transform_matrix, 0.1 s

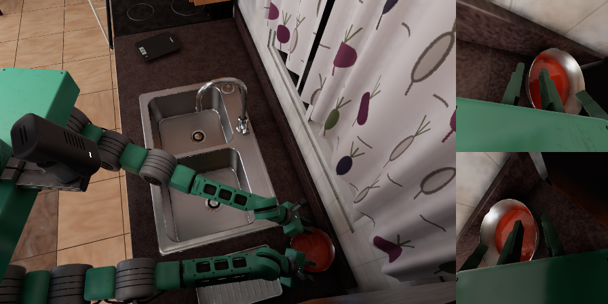R 839 -85 968, 74 6 -67, -18 -94 -27, 34. L 840 64 968, 76 -6 -64, 15 -95 28, 29. Base. Camera 552 -229 2057, -3 48 -88, 100 7 0
right matrix: 0.652 -0.181 0.736 0.839 -0.324 -0.944 0.055 -0.085 0.685 -0.274 -0.675 0.968; gripper: 0.034
left matrix: 0.627 0.152 0.764 0.840 0.309 -0.949 -0.064 0.064 0.715 0.277 -0.642 0.968; gripper: 0.029
base: 0.000 0.000 0.000

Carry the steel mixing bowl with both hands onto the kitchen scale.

right matrix: 0.653 -0.181 0.735 0.838 -0.324 -0.945 0.055 -0.085 0.685 -0.274 -0.675 0.966; gripper: 0.029
left matrix: 0.627 0.152 0.764 0.840 0.309 -0.949 -0.064 0.064 0.715 0.276 -0.642 0.967
